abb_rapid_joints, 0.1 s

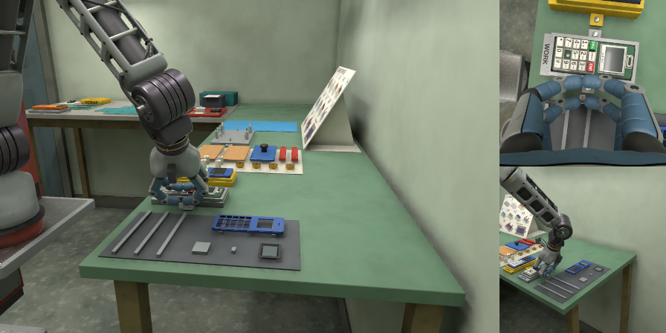R joints 13 20 120 32 56 -43, 743 13 849, -7 47 -88, 99 14 0, 0, tips 18 -6 130, 18 7 130, -18 9 131, -18 -11 132. Torso joints 263. Base. Camera 964 -663 1141, -11 95 -31, 99 12 0
MoveAbsJ [13.4,19.5,119.9,32.1,56.2,-43.2], vmax, fine, tool0;
g_MoveTo 0.0;
Set_thumb [18.4,-6.2,130.1];
Set_index [18.4,6.7,130.2];
Set_middle [-18.4,9.3,131.4];
Set_ring [-18.4,-11.0,131.8];
Set_torso [262.6];
Set_base [0.0,0.0,0.0];

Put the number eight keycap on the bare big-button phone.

MoveAbsJ [12.8,20.1,118.3,29.7,58.9,-46.0], vmax, fine, tool0;
Set_thumb [18.4,-5.4,129.4];
Set_index [18.4,5.2,129.2];
Set_middle [-18.4,4.4,129.1];
Set_ring [-18.4,-5.5,129.0];
